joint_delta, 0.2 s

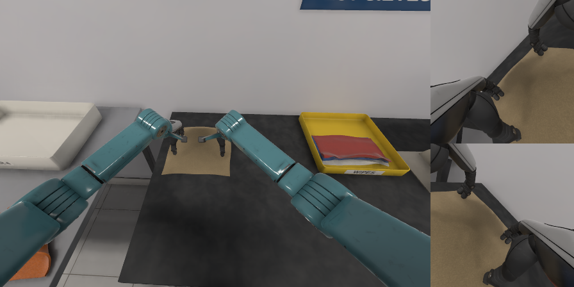R joints 55 -1 -47 59 8 -66 42, 630 -25 814, 0 0 -100, 100 4 0, 76, tips 15 1 124, 21 92 126, 4 92 125. L joints 53 18 -48 70 24 -61 31, 637 148 814, 1 0 -100, -99 12 -1, 76, tips 15 -1 124, 21 -92 125, 4 -93 125. Torso joints 300. Base. Head 0 48. Camera 150 0 1354, 67 0 -74, 0 -100 0

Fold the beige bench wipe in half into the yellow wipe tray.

R499498499493498507501500t500500500i500500500m500500500 L499497499490499508498500t500500500i500500500m500500500 B500500500
